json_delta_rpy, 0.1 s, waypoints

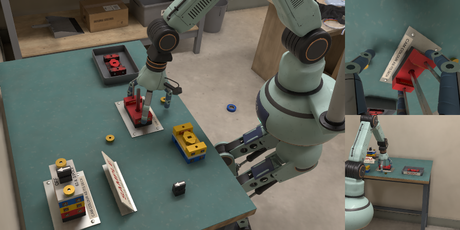R 480 154 35, 15 6 -99, 92 36 16, 120, tips 0 -73 147, 57 29 148, -60 30 148. Camera 505 1014 796, -9 -73 -68, -100 5 9

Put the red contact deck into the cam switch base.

{"arm": {"position": {"x": -0.3, "y": -0.1, "z": -0.5}, "rotation": {"roll": -0.1, "pitch": 0.2, "yaw": -0.1}, "thumb": {"thumb_x": 0.0, "thumb_y": -1.0, "thumb_z": 0.0}, "index": {"index_x": 1.0, "index_y": 0.9, "index_z": 0.0}, "middle": {"middle_x": -1.2, "middle_y": 1.1, "middle_z": -0.1}}}
